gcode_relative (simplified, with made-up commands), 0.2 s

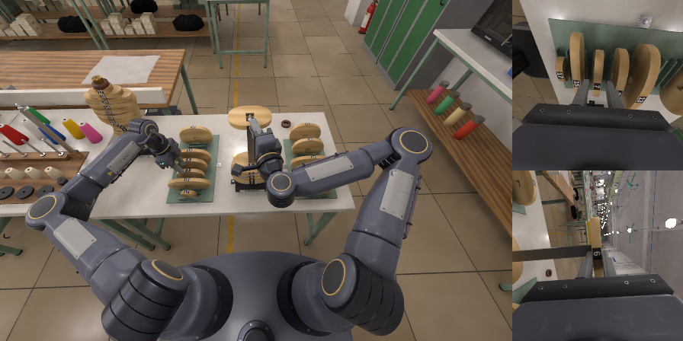R 483 -9 373, 96 26 0, 0 0 100, 16. L 533 291 106, 0 -26 -97, 100 0 0, 31. Base. Camera 45 -1 788, 56 -2 -83, -3 -100 0

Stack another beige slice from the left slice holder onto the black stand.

T1 G91 G1 X0.6 Y-0.2 Z-34.0 A0.0 B-0.3 C-0.1 S0.5
T2 G91 G1 X-0.3 Y-3.1 Z-6.9
